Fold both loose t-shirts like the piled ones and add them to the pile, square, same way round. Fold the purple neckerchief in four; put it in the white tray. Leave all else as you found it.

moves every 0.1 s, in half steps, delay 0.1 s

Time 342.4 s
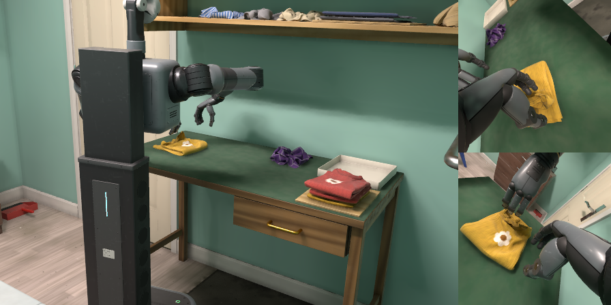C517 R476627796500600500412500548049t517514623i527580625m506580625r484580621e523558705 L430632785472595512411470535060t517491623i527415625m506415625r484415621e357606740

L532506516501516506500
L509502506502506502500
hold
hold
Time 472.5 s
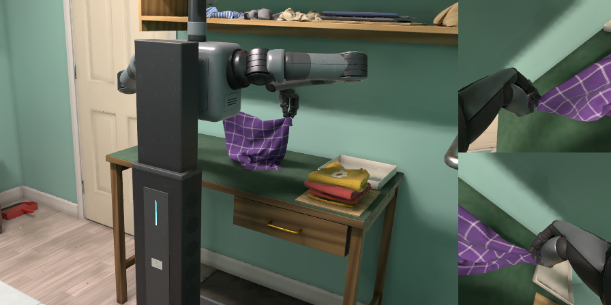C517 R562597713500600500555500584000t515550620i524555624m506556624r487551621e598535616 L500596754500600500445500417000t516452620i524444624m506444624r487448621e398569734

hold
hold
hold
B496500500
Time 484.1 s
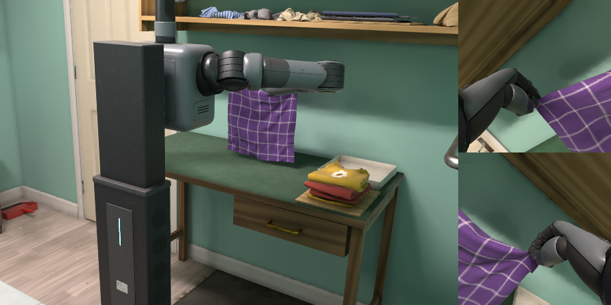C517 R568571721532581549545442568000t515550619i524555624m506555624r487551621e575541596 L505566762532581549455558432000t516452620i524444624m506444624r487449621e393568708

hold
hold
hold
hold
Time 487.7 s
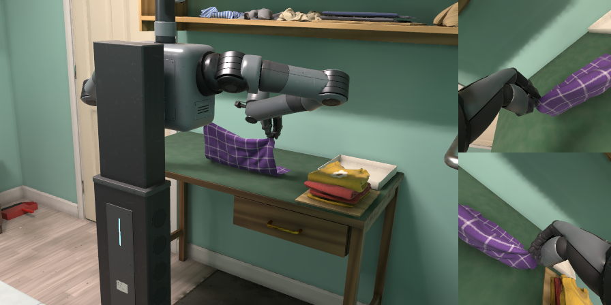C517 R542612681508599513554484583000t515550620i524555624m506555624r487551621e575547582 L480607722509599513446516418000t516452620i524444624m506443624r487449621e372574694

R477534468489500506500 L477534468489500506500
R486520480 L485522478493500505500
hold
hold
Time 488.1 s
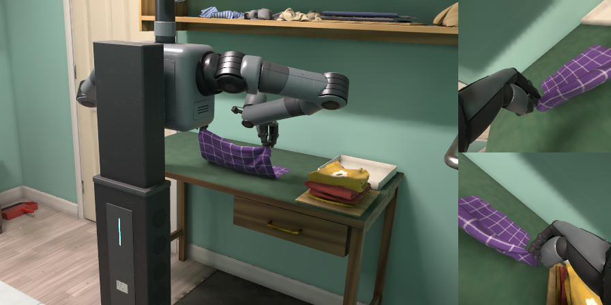C517 R538618676505600507555491583000t515550620i524555624m506555624r487551621e575549580 L476613716505600507445509417000t516451620i524444625m506443624r487449621e369575692

R502500500
R500500500
hold
hold
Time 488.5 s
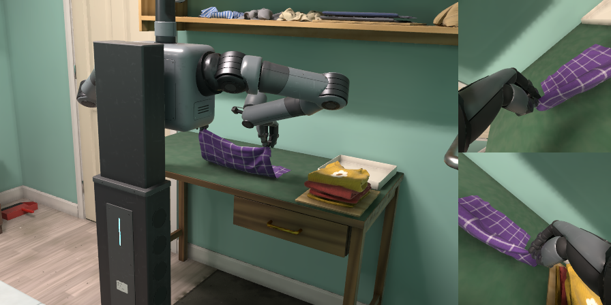C517 R538618676505600507555491583000t515550620i524555624m506555624r487551621e575549580 L476613716505600507445508417000t516451620i524444625m506443624r487449621e369575692

hold
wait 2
R508504511 L509504513
R515510522502500500500e502500510 L517510525502500500500
R518512527504500499500e499504516 L520512531504500497500
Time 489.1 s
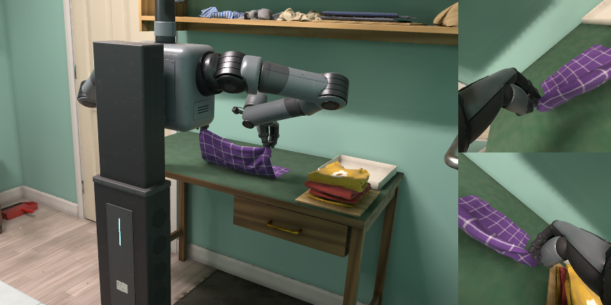C517 R539619677505600507555491583000t515550620i524555624m506555624r487551621e575549581 L477614718505600507445509417000t516451620i524444625m506443624r487449621e370575692

R520512527504500497500 L520512531
R520510527504500497500 L518512531504500497500
R517510525 L518510529e516502509
R517512525504500497500 L518512529504500497500e516502509
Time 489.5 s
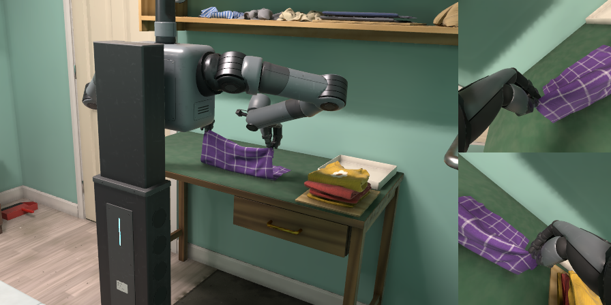C517 R543621683506599510554488583000t515550620i524555624m506555624r487551621e574551584 L481616725506599510445512417000t516452620i524444625m506443624r487449621e374578693

R517512525 L520514529504500497500e518506507
R517514525504500497500 L520516529504500497500
R517514525505500497500 L520516529505500497500
R515516524507500496500 L518516527505500497500
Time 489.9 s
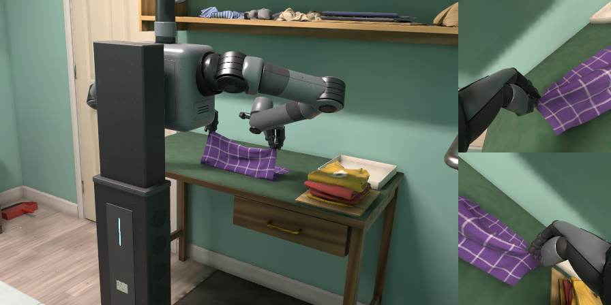C517 R547624689508599512554485583000t515550620i524555624m506555624r487551621e574553587 L485620731508599512446514417000t516452620i524444625m506443624r487449621e377579695

R515516524505500497500 L518516527505500497500
R515516524505500497500 L518518527507500495500
R515516524505500497500 L518520529507500495500
R517516523505500497500 L518518529505500497500
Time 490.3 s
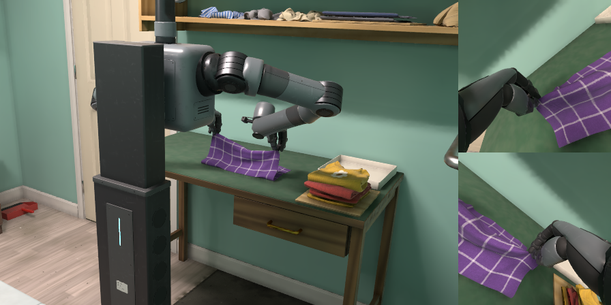C517 R550628694511598516554481582000t515550619i524555624m506555624r487551621e573556589 L490624738511598516446520418000t516452620i524444625m506443624r487449621e381581695

R517516525507500496500e495510515 L520516527505500497500
R517516523507500496500 L518518527505500495500
R515516524505500497500 L518522527505500495500
R515518524505500495500 L517524525507500496500
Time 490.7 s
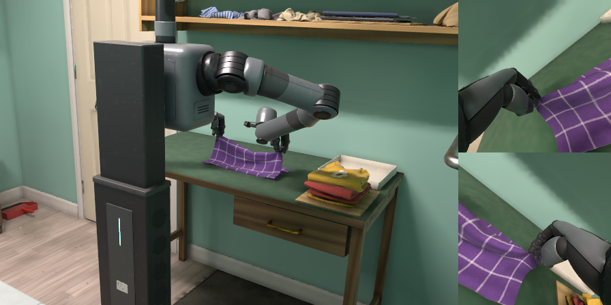C517 R554632699513597521553476581000t515550619i524555624m506555624r487551621e572559592 L494628744513597520447524419000t516452620i524444624m506443624r487449621e385583695

R515520522507500495500 L517524525507500496500
R514522520507500496500 L515526525507500495500
R514522520507500496500 L515526524507500495500e516510499
R515522522507500495500 L515528524507500495500
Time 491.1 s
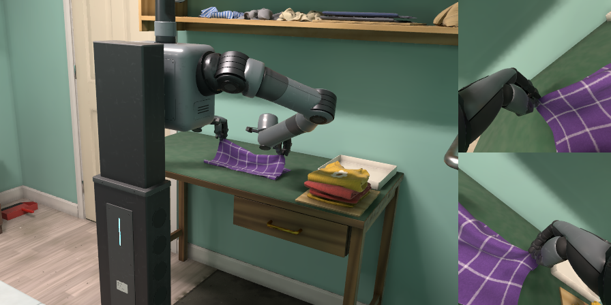C517 R557636704516595525552470580000t515550619i524555624m506555624r487551621e570563595 L497633749516596525448530420000t516452620i524444624m506443624r487449621e389586694

R515522522507502495500 L515526525507500495500m500509496
R512522520507500496500 L515526524507500495500
R512522518507500496500 L515526522507500495500
R511520516507500496500 L514528518507500496500
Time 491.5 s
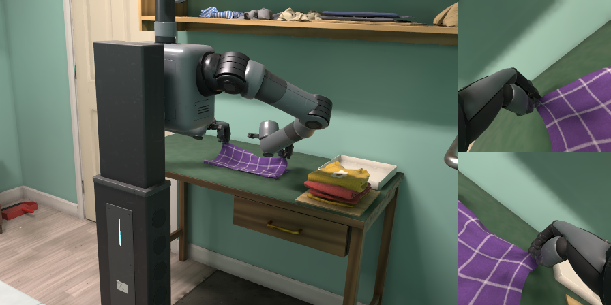C517 R560641709519593530551465578000t515550619i524555624m506555624r487551621e568568597 L501639755520593530449535422000t516452620i524444624m506443624r487449621e394589693

R511520514507500496500e490514512 L511528514507500496500
R509520513507500495500 L509526515505500495500
R506518511505500495500 L507524513505500495500
R503512505 L504514507
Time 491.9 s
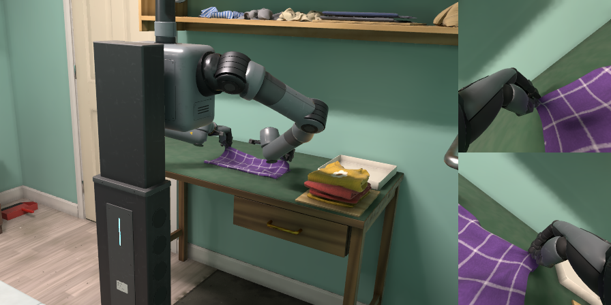C517 R562645712523591534550459576000t515550619i524555624m506555624r487551621e565572599 L503645758522592534450540424000t516452620i524444624m506443624r487449621e398592691

R502504502
L500500498
L500500498
hold
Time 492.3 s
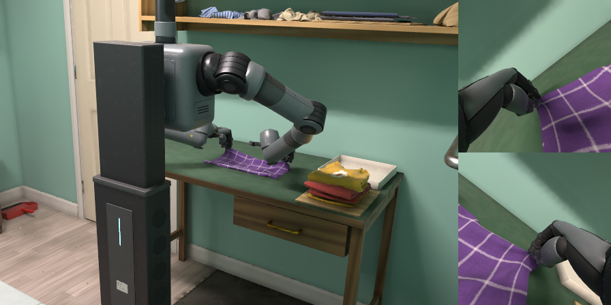C517 R563646713523591535550458576000t515550619i524555624m506555624r487551621e564573600 L504646759523591535450542424000t516452620i524444624m506443624r487449621e399594690

hold
R497502495 L497502496
R494506489498500502500 L492504491498500502500
R491508487496500503500 L490504490496500503500
R491506487495500503500 L490504490495500503500
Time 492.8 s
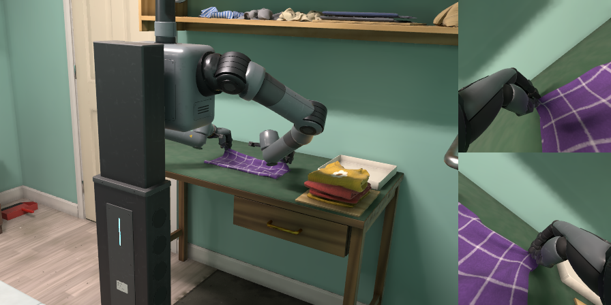C517 R562647711522591534550459576000t515550619i524555624m506555624r487551621e565573599 L503647758522591534450540424000t516452620i524444624m506443624r487449621e399594690

R491508487495500503500 L490504490
R492508489496500503500 L492506491496500503500
R494510491495500503500 L495508495493500505500
R496512493491500506500 L500510498491500506500
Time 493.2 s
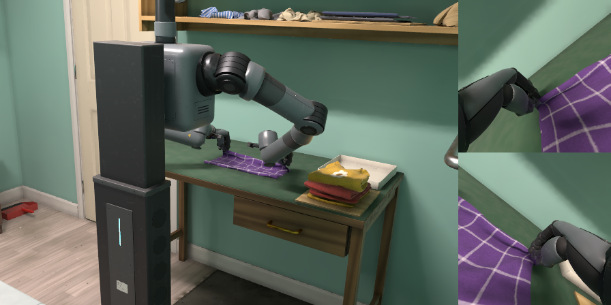C517 R560649709520593531551463578000t515550619i524555624m506555624r487551621e565573598 L501648756520593531449537422000t516452620i524444624m506443624r487449621e397593690

R497514495489500506500 L500514502491500506500
R497512496489500506500 L500516502489500506500
R498510500491500506500 L503514505489500506500
R501510504491500508500 L506512509491500506500
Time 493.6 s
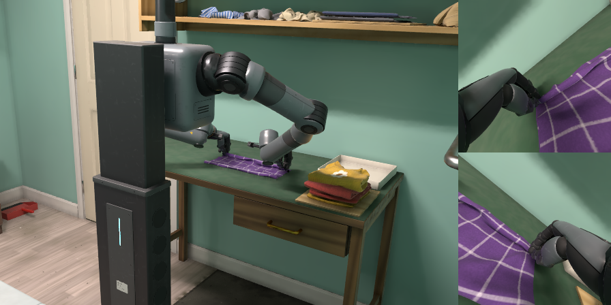C517 R559652708516596524552471580000t515550620i524555624m506555624r487551621e565573599 L501651756516596524447528420000t516452620i524444624m506443624r487449621e398592692

R503510504489500506500e501488516 L506512511491500508500e520486518
R503510504491500506500e501488516 L506512509491500506500e520486516
R503506504495500503500 L504508507495498503500
hold
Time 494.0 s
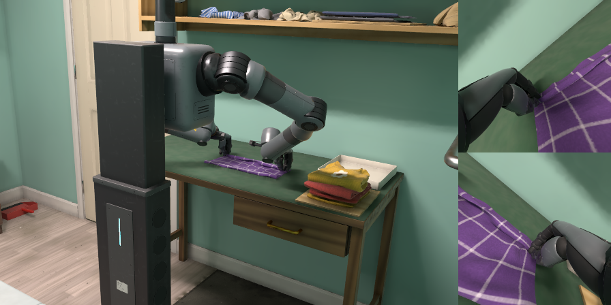C517 R560654708511598518554479582000t515551619i524555624m506555624r487551621e565571602 L502654758512598517446521418000t516452620i524444624m506443624r487449621e402589695

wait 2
R500500500
hold
R500498498 L498498498
R497486495 L497484495
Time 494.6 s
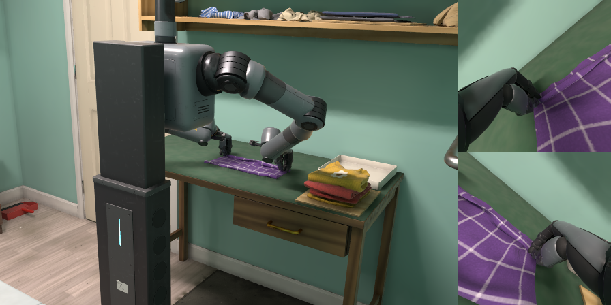C517 R560654708512598517554479582000t515551619i524555624m506555624r487551621e565571603 L502654758511598517447521418000t516452620i524444625m506443624r487449621e403589695

R492472491 L496470491
R491466487 L495462487
R491466485 L493462485
R491468485 L493464485
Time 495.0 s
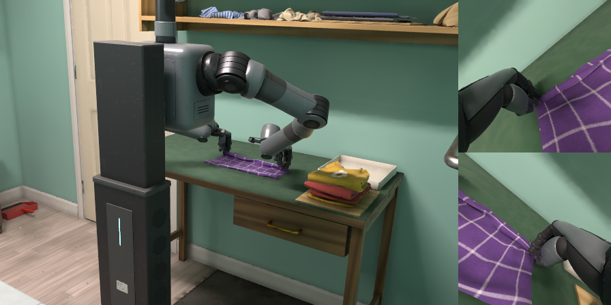C517 R559649706512598517554479582000t515551619i524555624m506555624r487551621e567568600 L501649756511598517447521418000t516452620i524444625m506443624r487449621e400588696

R491470485 L491464485
R488472482498500502500t504511495i499489496m500495498 L488464482498502502500e477484509
R486472480t502503498i500494498m500497499 L487464478e475482509
R485472478498500500500t501496501i500499500m500499500 L485464475498500500500e475486507
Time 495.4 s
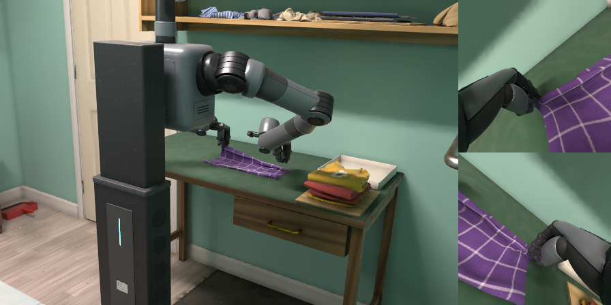C517 R556643703511598517554480582000t516551619i524555624m506555624r487551621e569565597 L499641752511598517446520418000t516452620i524444625m506443624r487449621e395586697

R483474477498500500500t501492502i500501500m500501500e512476487 L482466473496498501500
R483474475t500494502 L482466473496500503500
R485474476496500501500m500501500 L482466473
R485476476496500503500 L482468473498500502500
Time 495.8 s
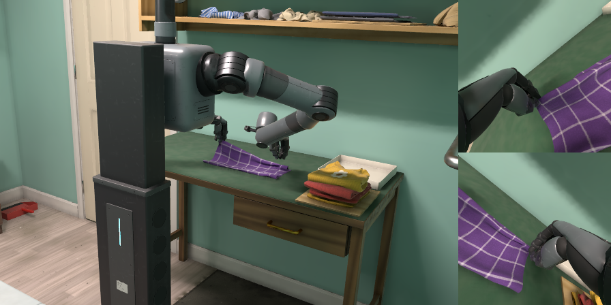C517 R553637698511598516554481582000t516544621i524556625m506556624r487551621e571560594 L496633747510598515446518418000t516452620i524444625m506443624r487449621e389583698

R485476476t500495502i500499501m500498501 L482468473
R483480475498500502500t500498502i500497501m500496501 L482472469496500501500
R482482473496500501500i500496500m500496500 L479476467496500503500
R484484473496500501500t502507498i499494498m500497499 L477480466
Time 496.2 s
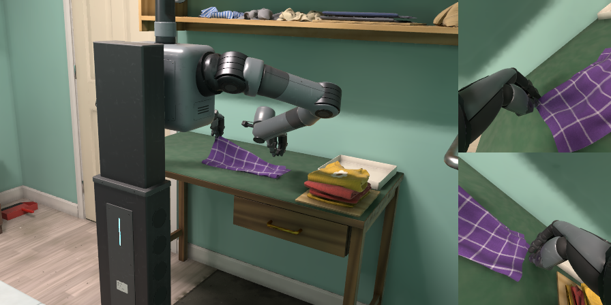C517 R550632693509599515554483582000t516540623i524556626m506554625r487551621e573557590 L492627741509599514446517418000t516452620i524444625m506443624r487449621e384581697

R483486475496500503500t503519492i499488495m500494497 L477480466498500502500
R483488475t505529486i499482492m500490495 L477480466496500503500e475484497
R485488478498500500500t503519491i499488495m500493496 L479482467e479484498
R491492487498500500500t502510496i499493497m500496498 L488490480498500500500
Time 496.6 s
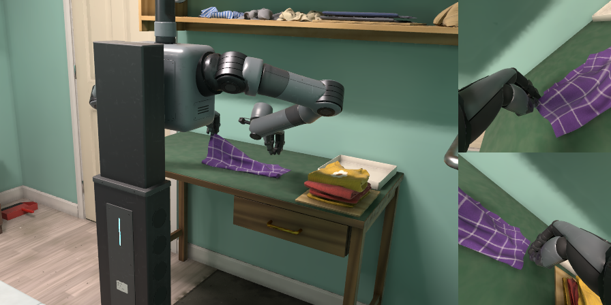C517 R546628687508599512554485583000t516544622i524552624m506551625r487551621e573555587 L487622733508599512446515417000t516451620i524444625m506443624r487449621e379579696

Rt501501499i500498499m500499499 L496498493498500500500
Rt501499500i500499500m500499500
Rt501499499i500499500m500499500
Ri500499500
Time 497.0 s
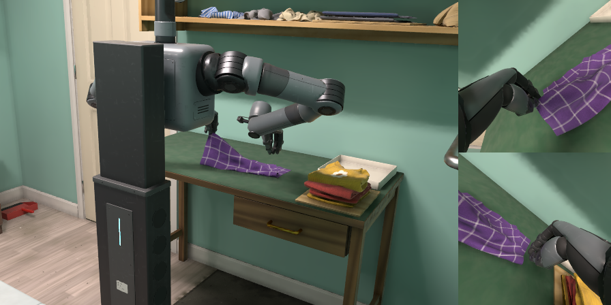C517 R545627685508599512555486583000t516542622i524553625m506551625r487551621e574554586 L485621730508599511446514417000t516451620i524444625m506443624r487449621e377578696

R500500498
Rt500502500
R503502504 L503504505
R506506511504500497500 L509510515504500499500
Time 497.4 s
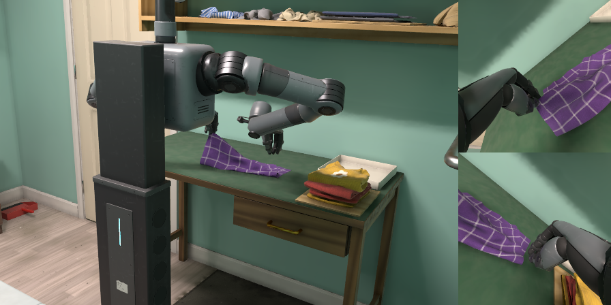C517 R545628685508599512555486583000t516541622i524552625m506551625r487551621e574554586 L485621730507599511446513417000t516451620i524444625m506443624r487449621e377578696

R511510516505500497500 L512514520505500497500
R512512518505500497500 L515516522505500495500
R512510518505500497500 L515516522505500495500
R512510518505500497500i500498499m500499499 L515514522505500497500
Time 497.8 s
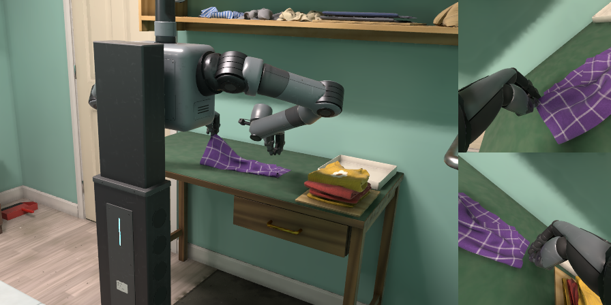C517 R547629689509599514554483582000t516541622i524552625m506551625r487551621e573556587 L487623734509599514446517418000t516451620i524444625m506443624r487449621e379579696

R512510518505500497500e498506511 L515514524505500497500
R512510520505500497500e498506513 L515514524505500497500
R512510520505500495500t501502500 L515516522505500497500
R512512518505500495500 L515516522507500495500
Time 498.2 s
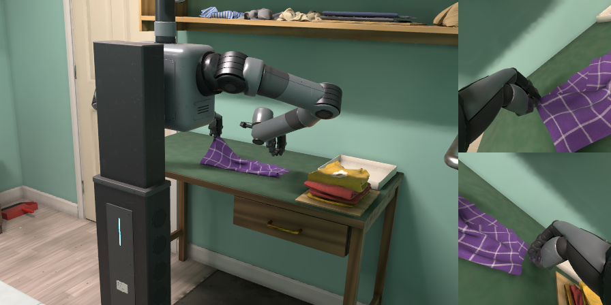C517 R549632693512598518554478582000t516541622i524552625m506551624r487551621e572558589 L491627739512598518446521418000t516452620i524444625m506443624r487449621e382582695

R511512516507500496500 L513518522507500495500
R511514516507500496500 L512522520507500496500
R511516516507500496500t500502499 L514522520507500496500
R512516518507500496500 L514524520507500495500
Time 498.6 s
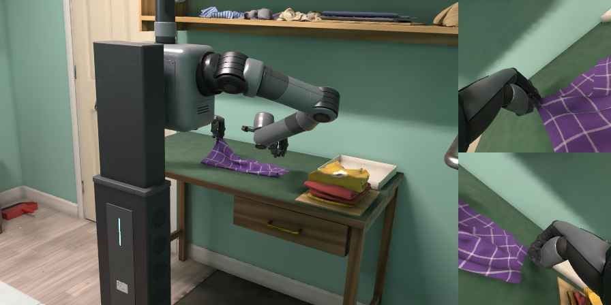C517 R552634697515596522553473580000t516541623i524552625m506551624r487551621e571562591 L494631744514596523447527420000t516452620i524444625m506443624r487449621e385584695

R512516518507500495500 L512526520507500495500
R511516516507500495500 L512526518507500495500
R511518514507500496500 L512524518507500495500e515510495
R511516514507500496500 L512524518507500495500
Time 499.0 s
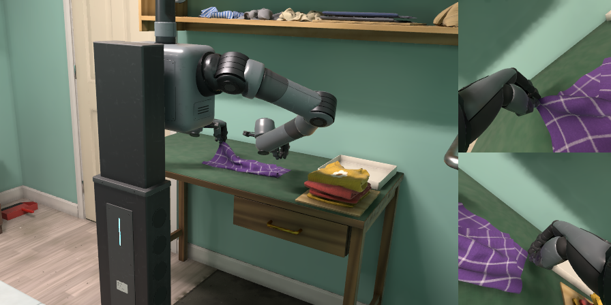C517 R555638701518594527552467579000t516542622i524552625m506551624r487551621e570565593 L497636749518595527448533421000t516452620i524444624m506443624r487449621e389588693

R509516515507500495500t501503500 L512524518507500496500
R509516513 L509524516505500497500
R506514511504500497500 L509520515504500497500
R506512511504500497500 L509520513504500497500
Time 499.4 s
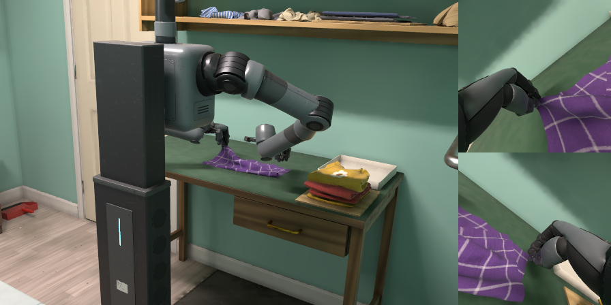C517 R557642704521593532551462577000t516542623i524552625m506551625r487551621e568569594 L499641753520593532449538423000t516452620i524444624m506443624r487449621e392590692

R506514511505500497500 L509518513504500497500
R506514511e495506507 L507520513504500497500
R505512507504500499500e496504511 L506516509504500497500
Re499502504 L503508504
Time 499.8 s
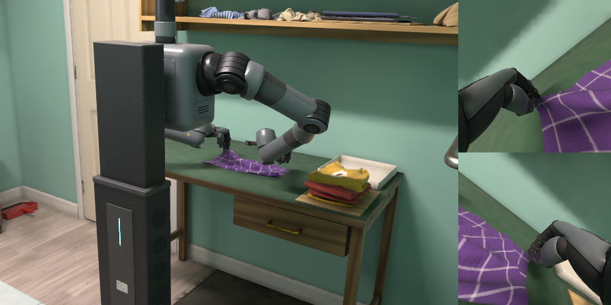C517 R558644706523591534550459576000t516542623i524553625m506551625r487551621e566571596 L501646756522591534450540424000t516452620i524444624m506443624r487449621e396592690

hold
hold
hold
hold
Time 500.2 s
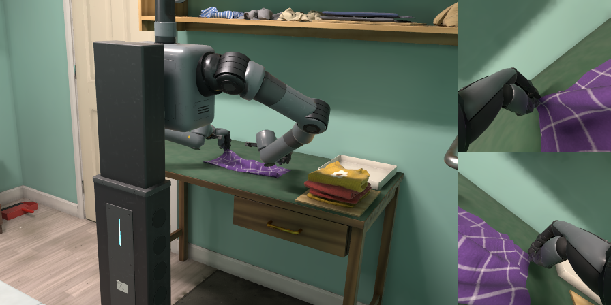C517 R559645707523591535550458576000t516542623i524553625m506551625r487551621e566572596 L502647756523591535450541424000t516452620i524444624m506443624r487449621e397593690

R499498515491500508500t500502499r500501500
R497496527481500516500t500497499i500502500m500503500r500504500
R497492535477498519500t500489500i501512501m500510500r499511500
R496494533477498519500t500482501i501514501m500515501r499514500
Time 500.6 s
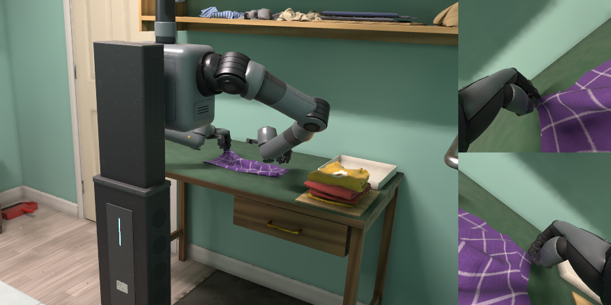C517 R558645709517594529552466578000t516542623i524553625m506552625r487552621e566570599 L502647756523591535450541424000t516452620i524444624m506443624r487449621e397593690

R496494533478498521500t500484501i501515500m500512500r499510500
R496494531478498521500i501508499m500510500r499509500
R496496531477500519500t501497500e494464550
R494498530477500519500m500503500
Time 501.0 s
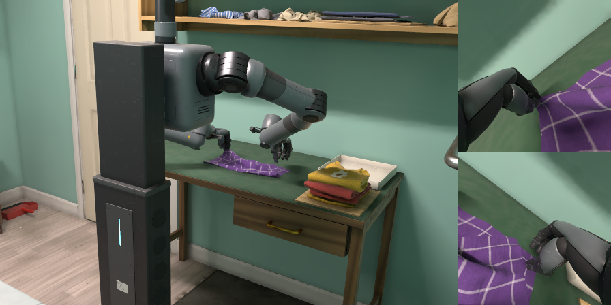C517 R557644716503599513554487583027t516524624i526569625m506567625r486566621e566564608 L502647756523591535450541424000t516452620i524444624m506443624r487449621e397593690

R494502530478500511500r500502500
R493508528478498502500
R491512526477498498500
R491514524477498498500 L500500500
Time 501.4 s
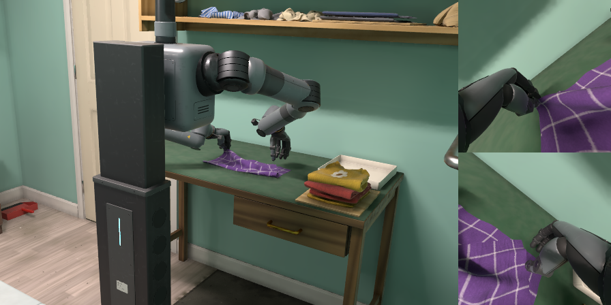C517 R556645722494600497554506584030t517524624i526570625m506570625r485570621e562559620 L502647756523591535450541424000t516452620i524444624m506443624r487449621e397593690

R491516524479498498500
R491516524479498496500
R491516524477498496500
R491514524479498498500
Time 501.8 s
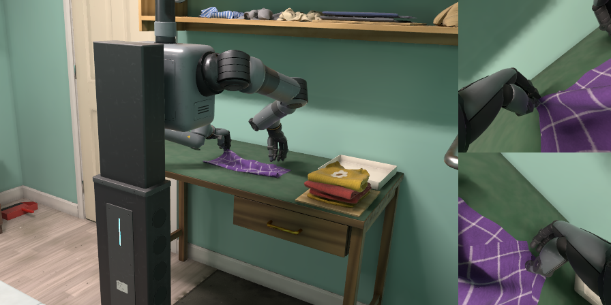C517 R554648727496598480553519583030t517524624i526570625m506570625r485570621e553559632 L502647756523591535450541424000t516452620i524444624m506443624r487449621e397593690

R495508515487500498500
hold
hold
hold
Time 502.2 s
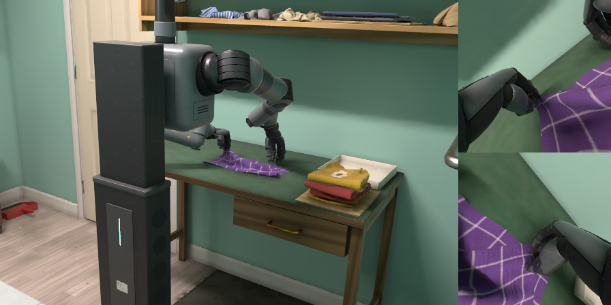C517 R553650730497595470553527581030t517524624i526570625m506570625r485570621e544561640 L501647756523591535450541424000t516452620i524444624m506443624r487449621e397593690

hold
hold
R498504500
R498510500
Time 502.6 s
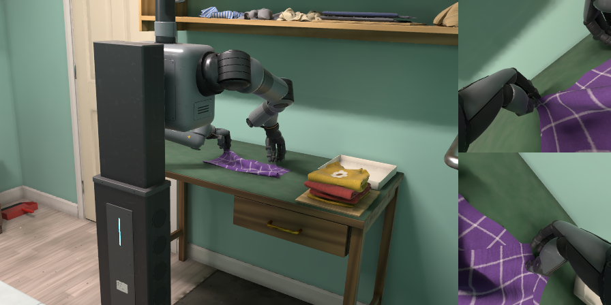C517 R553650730497596471553526581030t517524624i526570625m506570625r485570621e544561640 L502647756523591535450541424000t516452620i524444624m506443624r487449621e397593690

R500512498
R500510500
R500510500
R498510500
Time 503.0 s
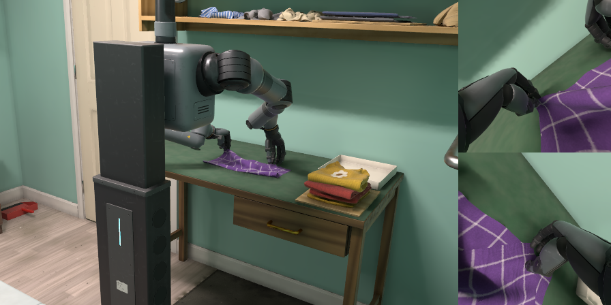C517 R553652729497596471553526581030t517524624i526570625m506570625r485570621e543562640 L502647756523591535450541424000t516452620i524444624m506443624r487449621e397593690

R500506500
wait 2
R500506498
Ri500502501
R506506499
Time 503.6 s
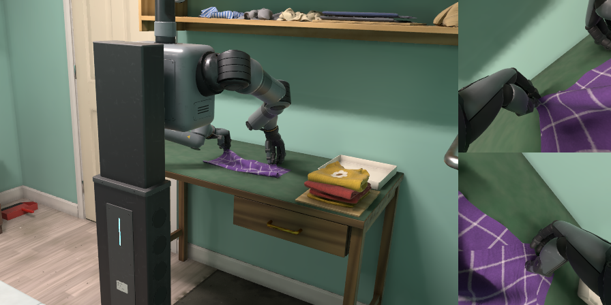C517 R553653730497596471553526581029t517524624i525569624m506570625r485570621e542563640 L502647756523591535450541424000t516452620i524444624m506443624r487449621e397593690

R515506501
R520506500i500504501
R523506502
R523506502i501506501
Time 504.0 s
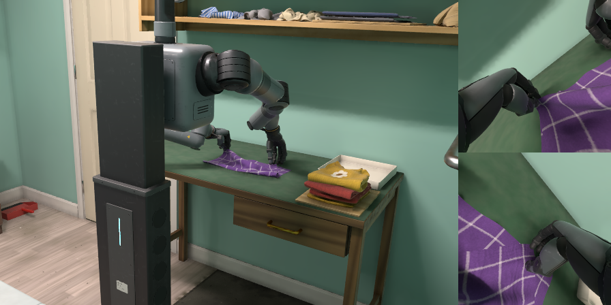C517 R555653730497596471553526581028t517524624i525567624m506570625r485570621e541564641 L501647756523591535450541424000t516452620i524444624m506443624r487449621e397593690

R523506502i501507501
R522506498i501508501
R524506495
R525506493i501508502
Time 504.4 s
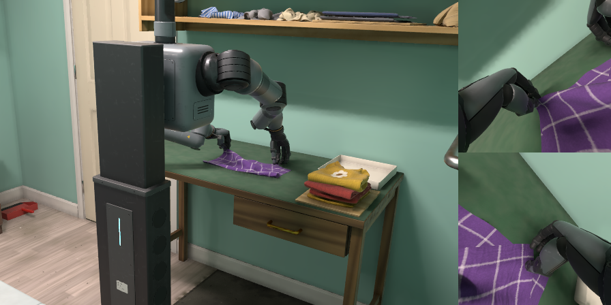C517 R559653731497596471553526581028t517524624i525567624m506570625r485570621e539564642 L501647756523591535450541424000t516452620i524444624m506443624r487449621e397593690

R523508493i501508502
R523508491
R523508491
R525510491i501508501
